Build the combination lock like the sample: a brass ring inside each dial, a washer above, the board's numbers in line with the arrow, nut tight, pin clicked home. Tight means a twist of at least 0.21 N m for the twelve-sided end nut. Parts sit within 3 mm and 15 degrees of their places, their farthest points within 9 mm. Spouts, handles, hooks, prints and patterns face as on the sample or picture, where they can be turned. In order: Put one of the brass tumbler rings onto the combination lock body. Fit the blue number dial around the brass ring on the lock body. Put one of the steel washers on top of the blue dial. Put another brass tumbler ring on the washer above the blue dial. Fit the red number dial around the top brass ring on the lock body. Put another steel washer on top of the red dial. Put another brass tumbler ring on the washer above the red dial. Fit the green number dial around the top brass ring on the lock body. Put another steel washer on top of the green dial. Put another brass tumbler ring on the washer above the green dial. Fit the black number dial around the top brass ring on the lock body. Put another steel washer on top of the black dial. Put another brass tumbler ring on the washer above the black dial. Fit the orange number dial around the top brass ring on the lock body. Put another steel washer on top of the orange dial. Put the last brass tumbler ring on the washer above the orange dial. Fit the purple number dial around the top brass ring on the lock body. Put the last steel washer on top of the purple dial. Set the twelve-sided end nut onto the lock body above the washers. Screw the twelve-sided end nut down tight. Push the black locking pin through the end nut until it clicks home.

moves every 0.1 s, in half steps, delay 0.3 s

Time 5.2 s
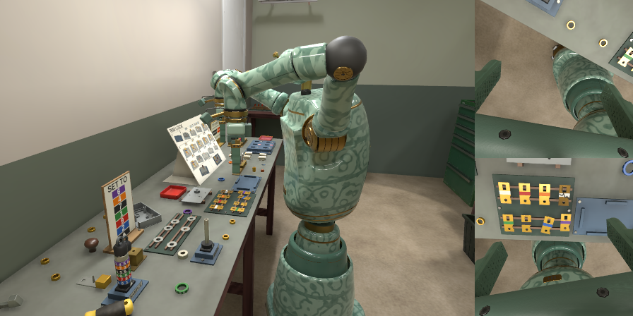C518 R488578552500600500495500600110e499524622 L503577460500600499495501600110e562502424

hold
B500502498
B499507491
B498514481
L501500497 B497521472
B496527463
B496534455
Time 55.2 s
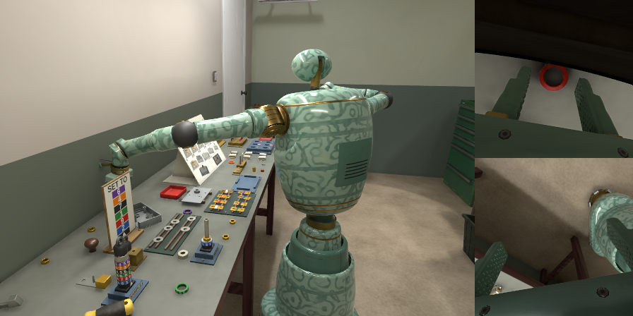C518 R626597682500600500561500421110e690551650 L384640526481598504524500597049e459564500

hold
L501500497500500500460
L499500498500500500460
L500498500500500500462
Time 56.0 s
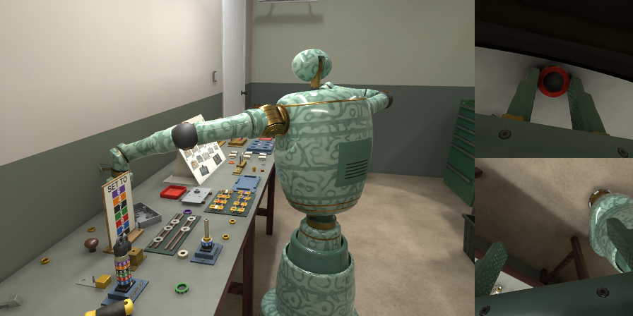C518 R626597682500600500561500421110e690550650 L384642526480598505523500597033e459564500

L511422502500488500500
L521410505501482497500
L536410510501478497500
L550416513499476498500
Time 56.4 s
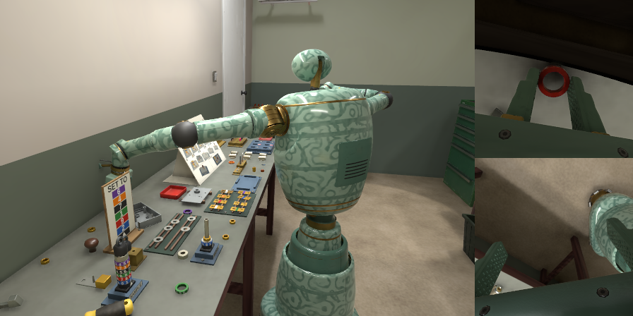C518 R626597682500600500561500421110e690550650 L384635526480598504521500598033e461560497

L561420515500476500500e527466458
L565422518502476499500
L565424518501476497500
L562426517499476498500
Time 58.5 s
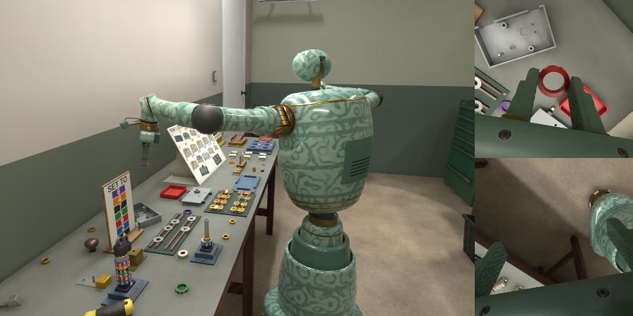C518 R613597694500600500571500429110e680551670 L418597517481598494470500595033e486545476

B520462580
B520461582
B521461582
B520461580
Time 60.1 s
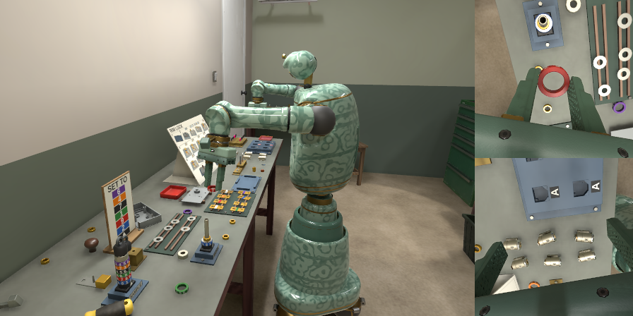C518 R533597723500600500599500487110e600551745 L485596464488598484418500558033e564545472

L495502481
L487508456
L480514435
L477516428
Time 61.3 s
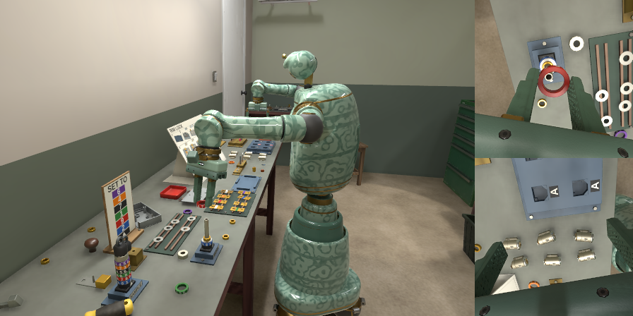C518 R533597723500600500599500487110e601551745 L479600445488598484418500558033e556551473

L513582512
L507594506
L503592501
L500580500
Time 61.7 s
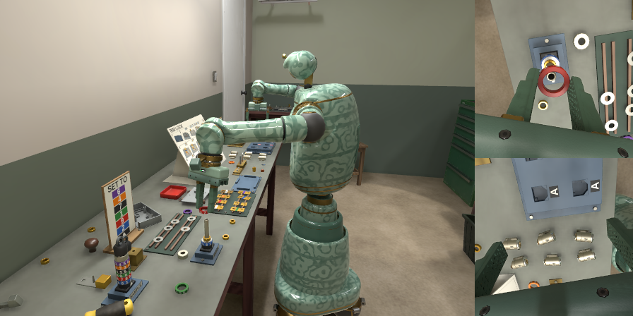C518 R533597723500600500599500487110e601551745 L481610447489598483417501556033e558550472

L500558500
L502538499
L502518499
hold
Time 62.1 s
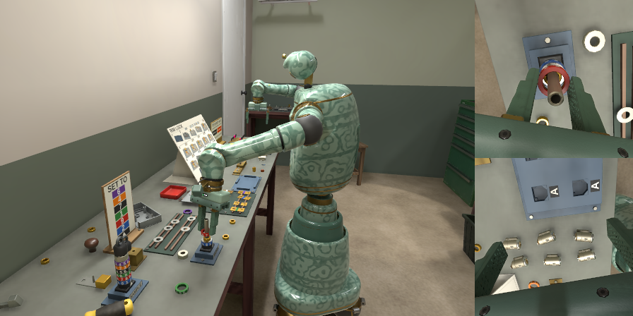C518 R533597723500600500599500487110e601551745 L481627448490598484418501557033e555553473

hold
L500498500500498500511
hold
L500500500500500500500
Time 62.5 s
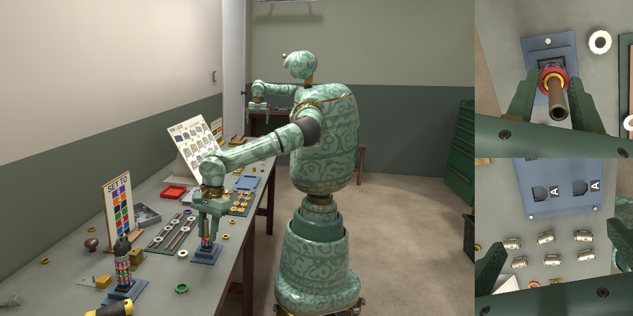C518 R533597723500600500599500487110e601551745 L482630448489598484418500557033e555553473

hold
L502494499
L502468499500498500500
L500438500500496500500
L501410502500492500500
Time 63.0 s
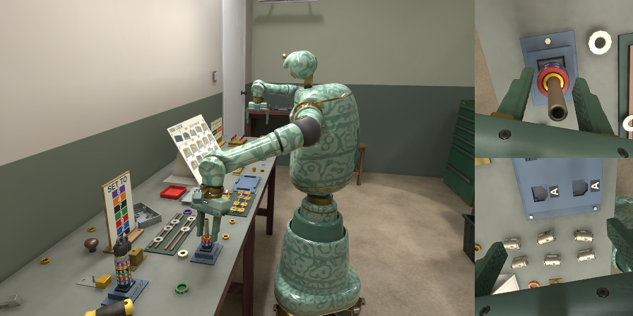C518 R533597723500600500599500487110e601551745 L481630448489598484417500556044e555553473

L501398502500490500500e516492498
L497394508500488500500
L489406515502486499500
L469452542505486496500
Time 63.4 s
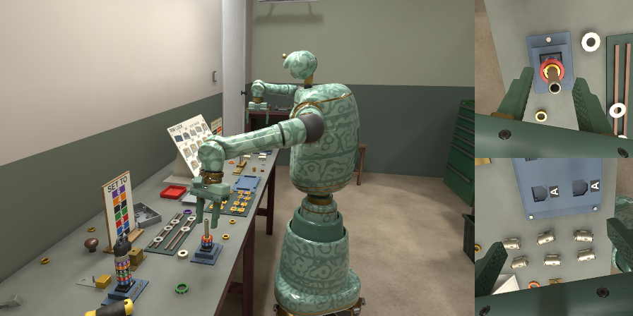C518 R533597723500600500599500487110e601551745 L481610448490598483414500551044e557550472

L448504567509486495500
L439538581512488493500
L441546582515488494500
L443548581515486494500
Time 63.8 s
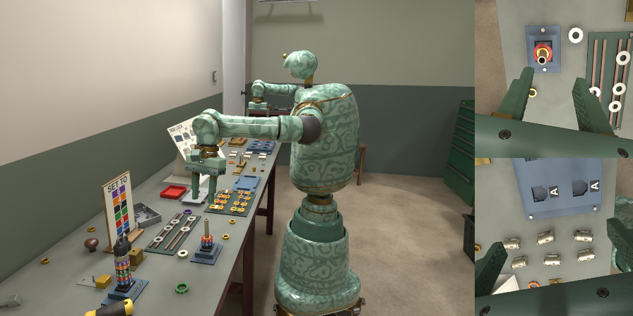C518 R533597723500600500599500487110e601550745 L476602455493599485410500543044e551554474

L443546581515486494500
L439548583513486495500
L441548580511488496500
L445554574506488498500
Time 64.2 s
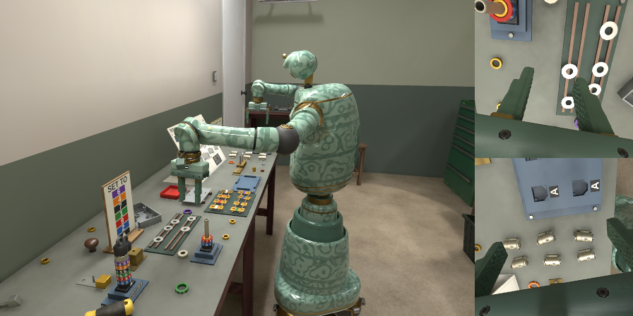C518 R533597723500600500599500487110e601550745 L463612472499600495406501535044e536564479

L449560564503488501500
L467564542501488502500
L484560521500490500500
L496538506
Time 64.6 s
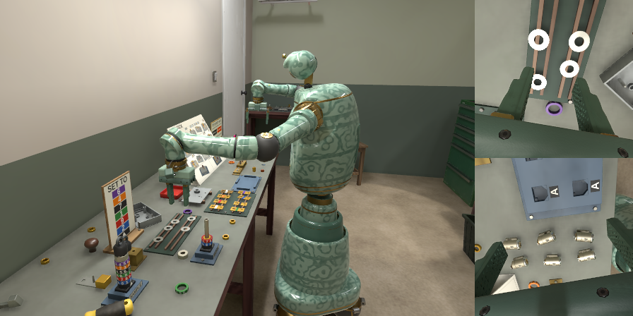C518 R533597723500600500599500487110e601550745 L451623488501600500403501526044e524571489

L500514500
hold
hold
hold
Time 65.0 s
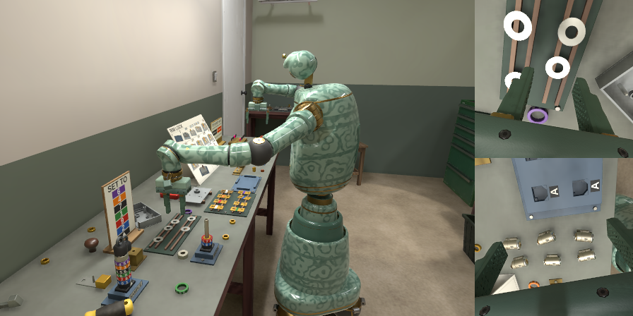C518 R533597723500600500599500487110e601550745 L449632491501600500402501522044e521575492

L496522500
L490542502
L493546503
L498534501
L502518499
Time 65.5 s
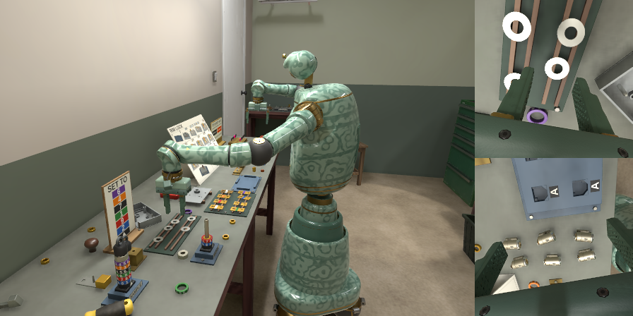C518 R533597723500600500599500487110e601550745 L449634491501600500402501522044e520577493

hold
hold
hold
L499498498498500501480
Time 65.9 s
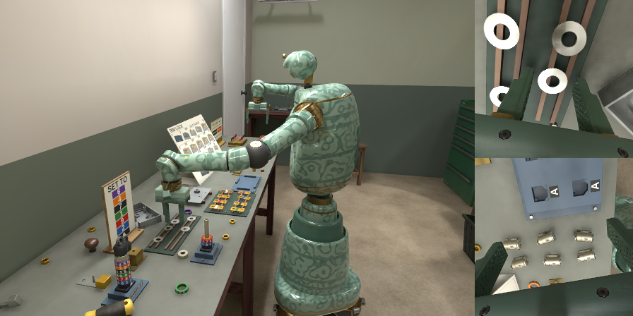C518 R533597723500600500599500487110e601550745 L448640491501600500402501522044e520579495

hold
L502498499500500500500
hold
L502494499
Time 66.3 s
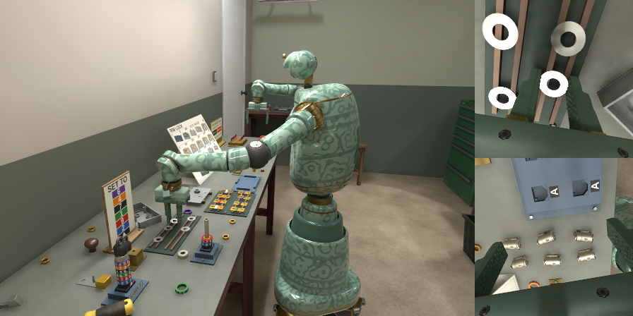C518 R533597723500600500599500487110e601550745 L447640491501600500402501522028e519579495

L502466499
L504430499
L507402495
L514396486
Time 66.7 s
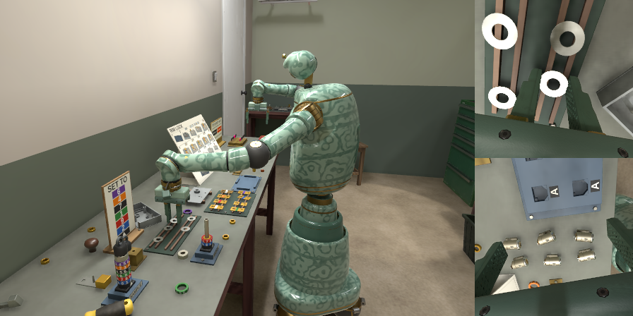C518 R533597723500600500599500487110e601551745 L448638491501600500402501522028e520578494

L532412460
L552436433
L564454416
L569462412
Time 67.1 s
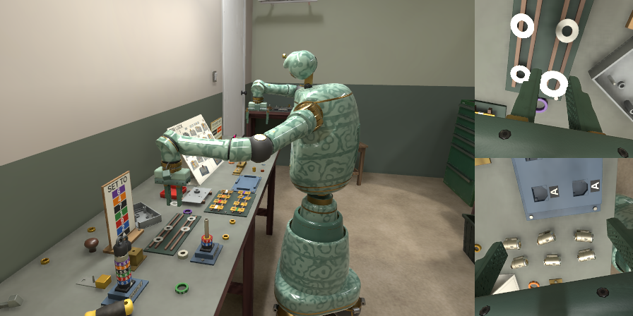C518 R533597723500600500599500487110e601550745 L451619487500600499402500522028e523570489

L571466411
L571466411500500500500
L569466410
L567466412
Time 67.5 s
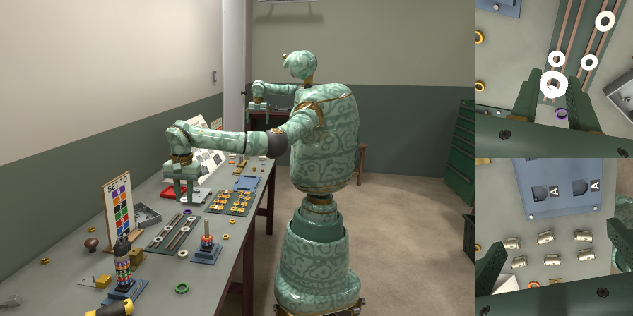C518 R533597723500600500599500487110e601550745 L465610469501600500402501522028e536563480

L559470424
L548476439
L527486464
L510494488
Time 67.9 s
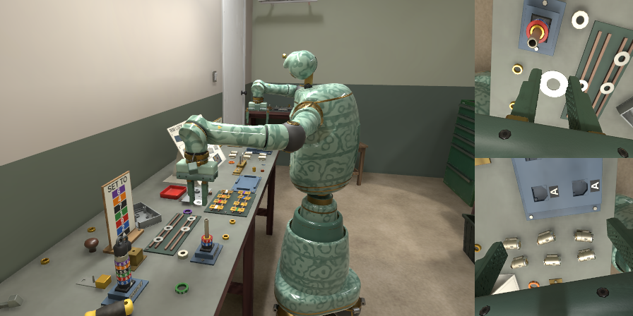C518 R533597723500600500599500487110e601550745 L479603450500600500402500522028e546557475

L502500499
hold
hold
L500528500
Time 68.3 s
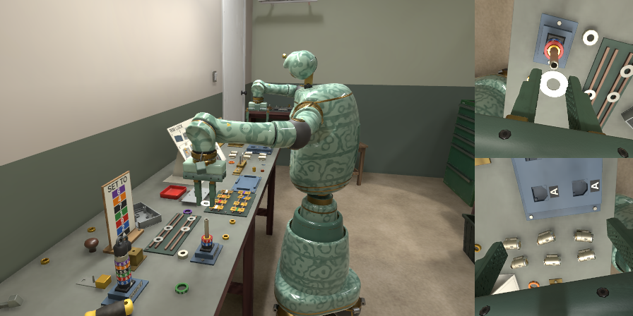C518 R533597723500600500599500487110e601550745 L481602447501600500402501522028e548556474

L500556500
L499566498
L499560498
L500566500
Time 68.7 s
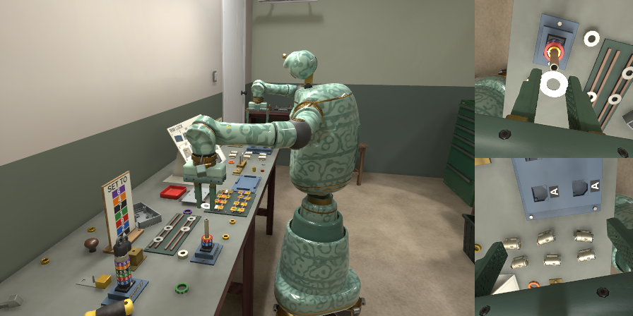C518 R533597723500600500599500487110e601550745 L482610447501600500402501522028e548556474

L500572500
L500564500
L500538500
L502514499
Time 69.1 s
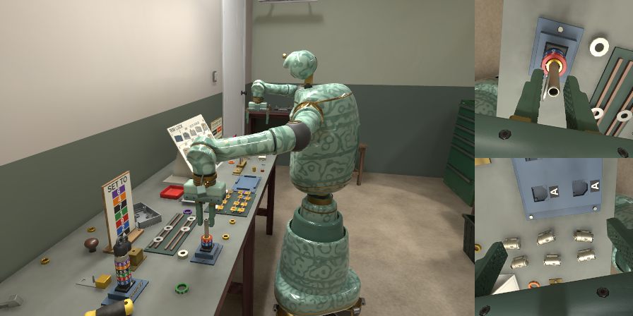C518 R533597723500600500599500487110e601550745 L481622447501600500402501522024e547558475

hold
hold
L500500500
L501500502
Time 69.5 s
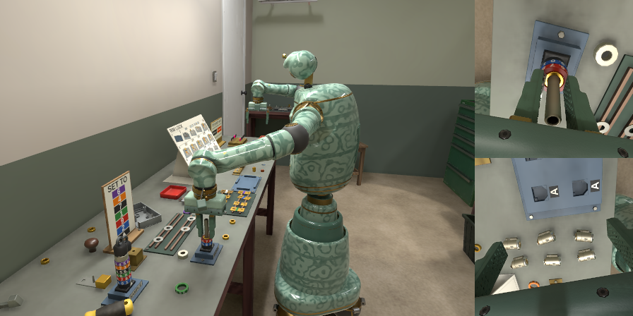C518 R533597723500600500599500487110e601550745 L481627447501600500402501522024e547559475

L501498504
L502496506499500503500
L503496507
L503496507
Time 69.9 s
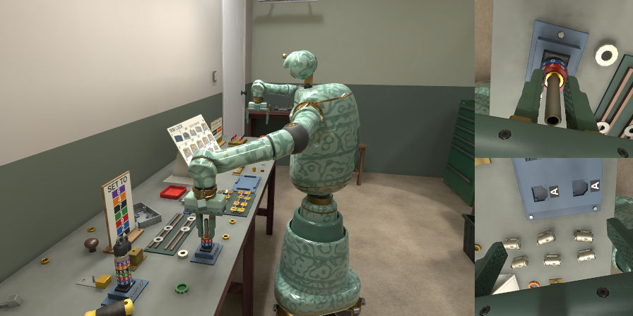C518 R533597723500600500599500487110e601550745 L481627447501600500402501522024e547559475

L503496507
L502498506
hold
hold
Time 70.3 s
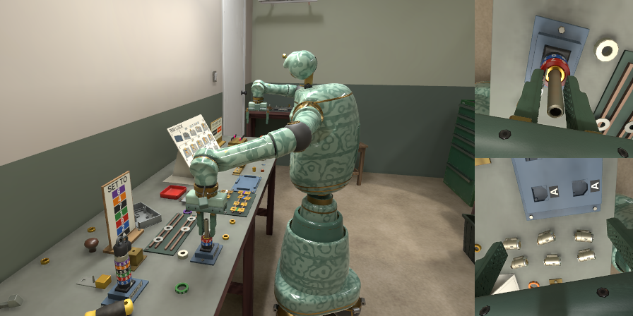C518 R533597723500600500599500487110e601550745 L482627449500600500402500522024e549557474

hold
L501498504
L502498506
L503498507
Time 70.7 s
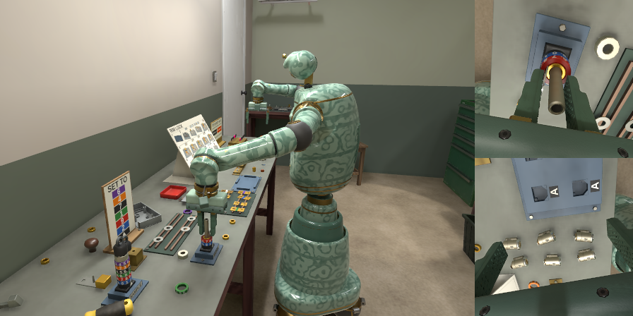C518 R533597723500600500599500487110e601550745 L482627449500600500402500522024e549557474

L504498509
L502496510
L503496507
hold
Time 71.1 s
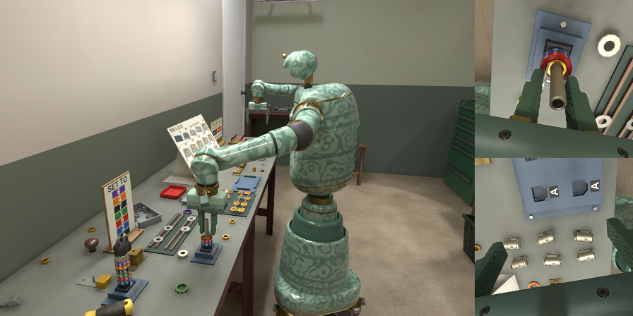C518 R533597723500600500599500487110e601550745 L482627451500600500402500522024e550556474

hold
hold
L503500501
hold
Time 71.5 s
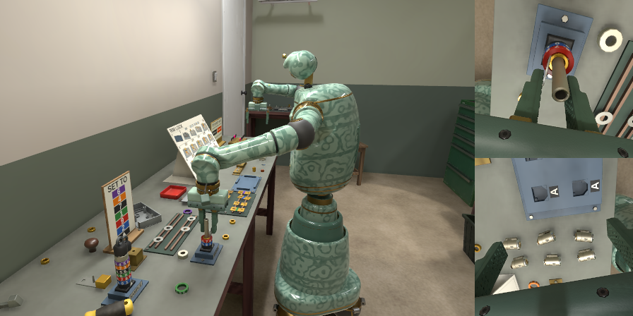C518 R533597723500600500599500487110e601550745 L483626452500600500402500522024e550556474

L504498500
L504498499
L504498499
hold
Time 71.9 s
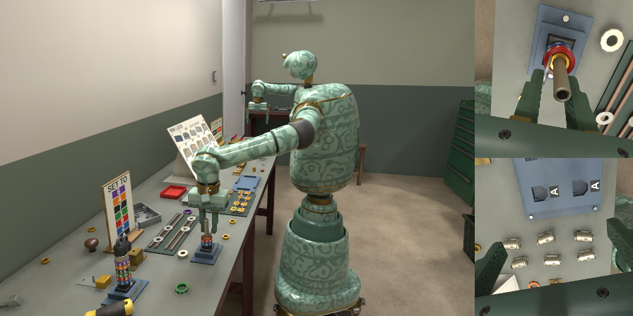C518 R533597723500600500599500487110e601550745 L483626452500600500402500522024e551555474

hold
hold
hold
L500500500500500500491
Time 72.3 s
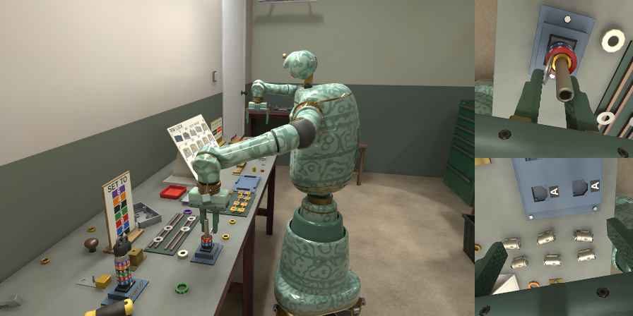C518 R533597723500600500599500487110e601550745 L483626452500600500402500522024e551555474

hold
hold
hold
hold
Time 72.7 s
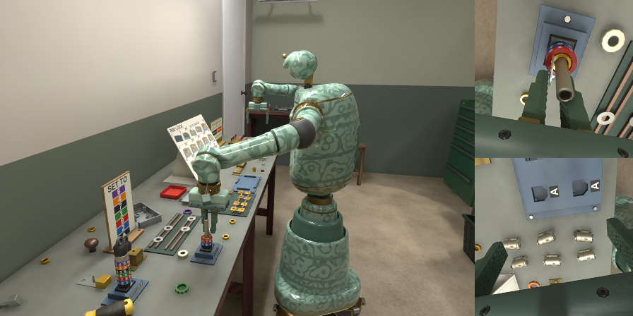C518 R533597723500600500599500487110e601550745 L483626452500600500402500522015e551555474

L504498500
L506498500
L506498498
L504500499
L504500499
hold
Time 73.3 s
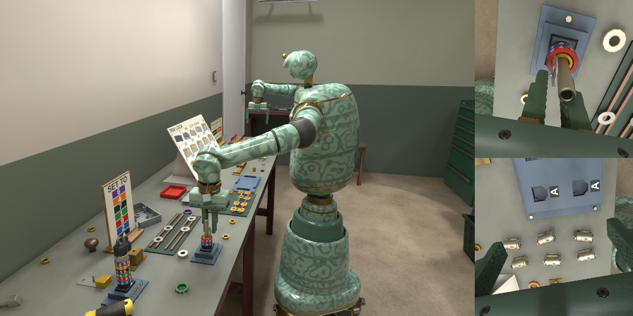C518 R533597723500600500599500487110e601550745 L484626452500600500402500522015e551554473

hold
hold
hold
hold
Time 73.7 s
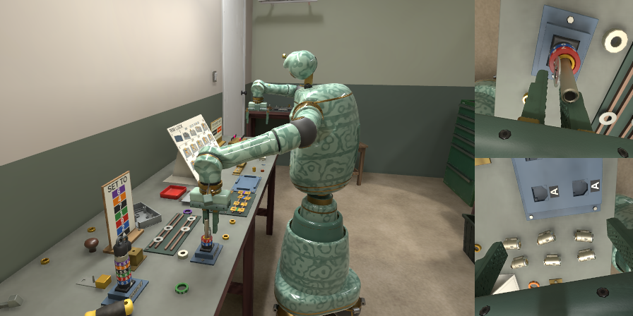C518 R533597723500600500599500487110e601550745 L484626452500600500402500522015e552554473

L500500500500500500485
L502500499
hold
hold
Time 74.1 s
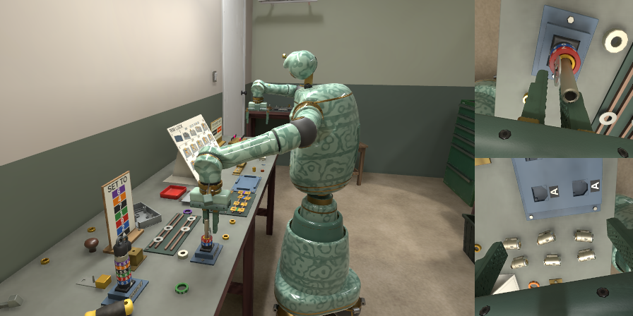C518 R533597723500600500599500487110e601550745 L485626452500600500402500522012e552554473

hold
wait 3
L502488506
L505466518
L504454526500506500500
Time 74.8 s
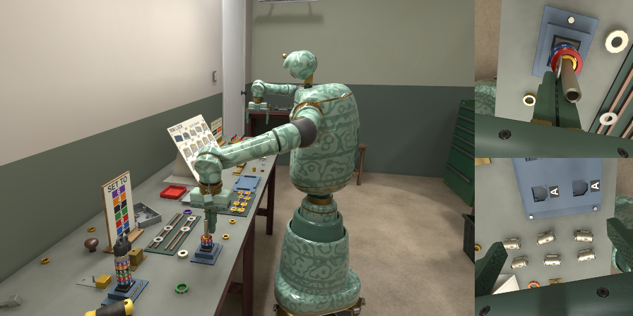C518 R533597723500600500599500487110e601550745 L485626452500600500402500522001e552554473

L501466530498520501500
L494486530494532500500
L488496526492536501500
L483500522494538500500
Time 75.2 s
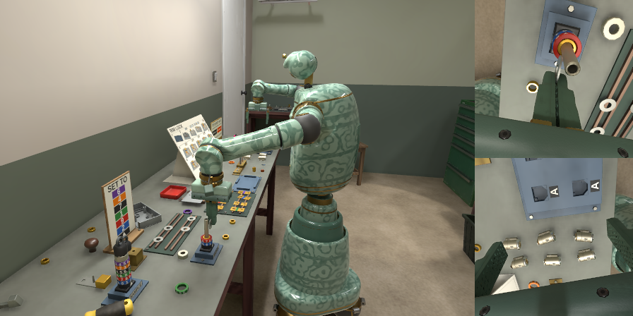C518 R533597723500600500599500487110e601550745 L485619456500600499404500528001e555551473

L477504517493538498500
L475506512493538498500
L471508509493536498500
L472508504493538498500
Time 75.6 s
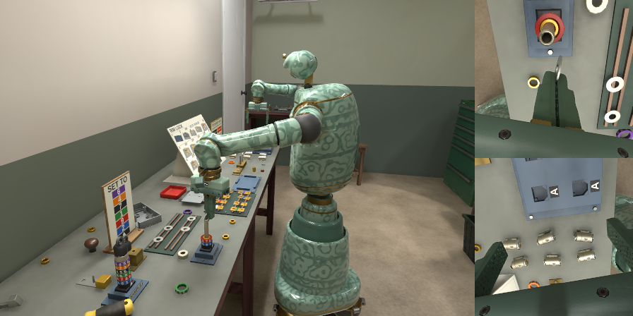C518 R533597723500600500599500487110e601550745 L481620461499600493417503555001e553552473

L469508503493538498500
L469508503491538499500
L471508502490536497500
L471506502492536497500
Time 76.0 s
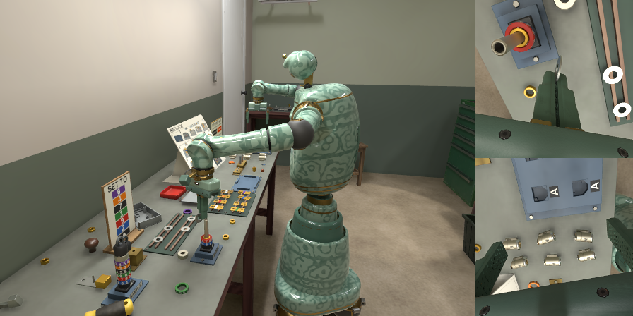C518 R533597723500600500599500487110e601550745 L475621462498599489432506573001e548557474

L469506503492538497500
L469508503492538497500
L471508502490536495500
L471508502490536495500
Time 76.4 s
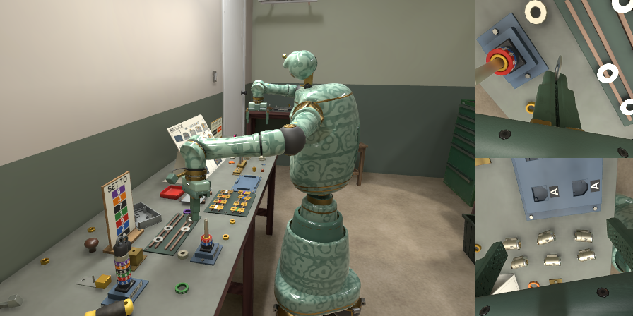C518 R533597723500600500599500487110e601550745 L468623463496599484457513590001e543562476

L471510502492538495500
L475516501492538495500
L477520502491536493500
L484524502489536493500
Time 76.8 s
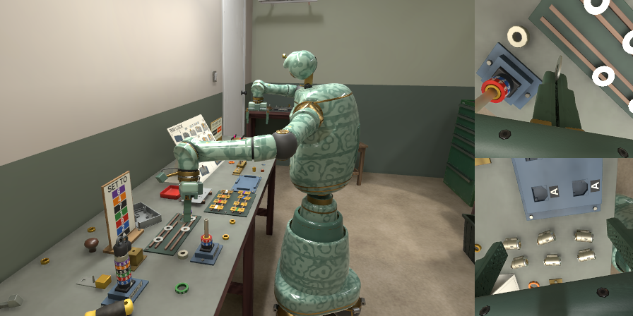C518 R533597723500600500599500487110e601550745 L463624463496598479480519596001e537566479

L487526501489536493500
L495530498491534493500
L497532499493528494500
L500528500496518495500
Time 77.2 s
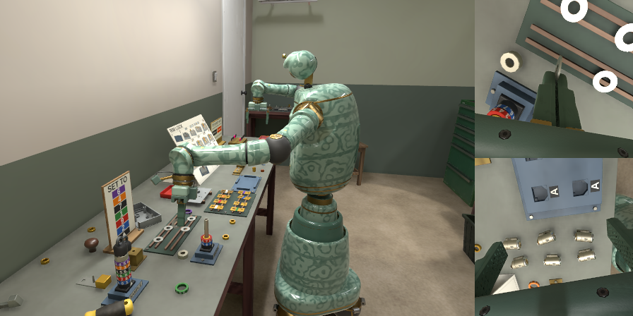C518 R533597723500600500599500487110e601550745 L459629463494596474507527596001e534570482

L502514499497508499500
hold
hold
L500498500
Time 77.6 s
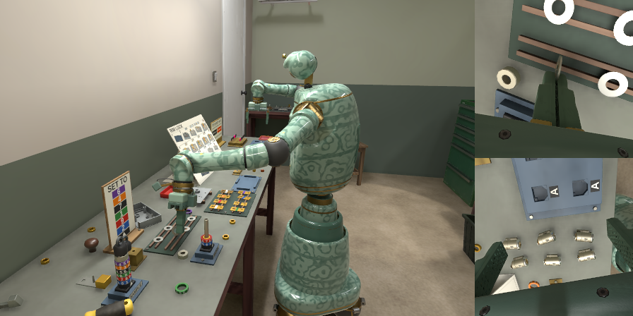C518 R533597723500600500599500487110e601550745 L458635463494596471521529593001e534572482

L498502501
L496512501
L496516501
L498514501
L500508500
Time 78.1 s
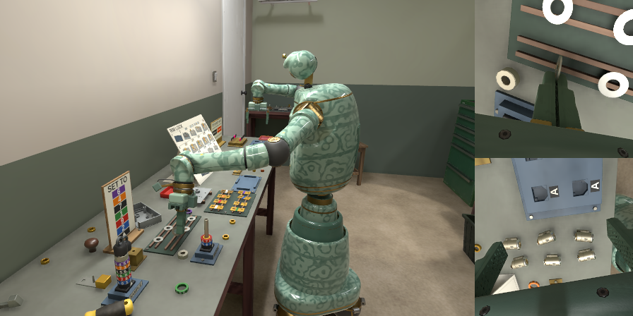C518 R533597723500600500599500487110e601550745 L458635463493596471521530593001e533573483

hold
hold
L500500500500500500514
hold
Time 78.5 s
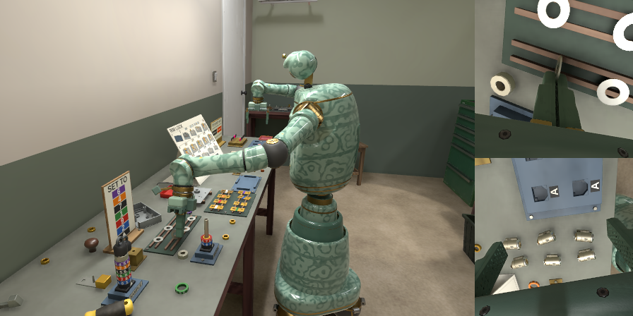C518 R533597723500600500599500487110e601550745 L458638463493595471521530593001e533574483

hold
hold
hold
hold
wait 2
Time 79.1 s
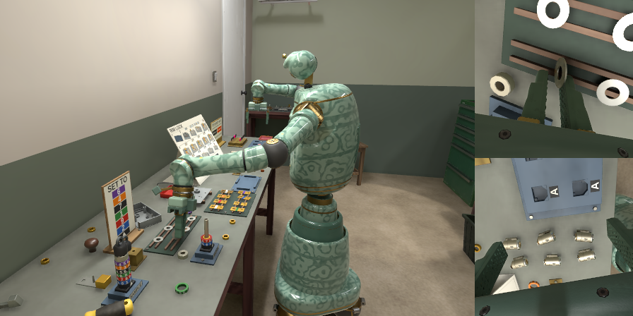C518 R533597723500600500599500487110e601550745 L457638463493596471521530593015e533574483

L501500504
L504500509
L506498515
L507498519
L505500519
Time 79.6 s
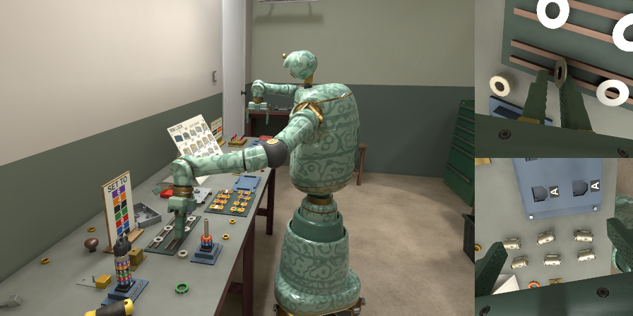C518 R533597723500600500599500487110e601550745 L458638464493596471521530593015e533574483

L505500518
L504498516
L504496516
L503496514
